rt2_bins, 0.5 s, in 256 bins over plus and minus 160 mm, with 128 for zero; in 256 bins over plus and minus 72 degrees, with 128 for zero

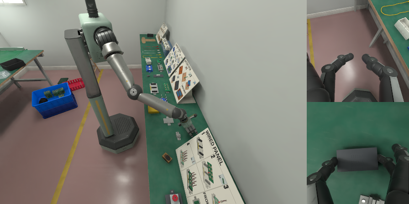R 497 -688 29, 49 -4 -87, -7 -100 0, 83, tips 0 -53 145, 23 79 145, 0 48 146, -23 78 145. L 296 495 185, 47 53 -70, 75 -66 -1, 17, tips 0 18 145, 23 -103 129, 0 -17 147, -23 -103 129. Base. Camera -45 -1087 879, 34 63 -70, 90 -44 3

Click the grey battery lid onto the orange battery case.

0 128 128 122 128 128 128 117 128 128 128 128 128 128 128 128 128 128 128 128 127 129 128 128 128 128 220 128 128 128 128 128 128 128 128 128 128 128 128 128 128 128
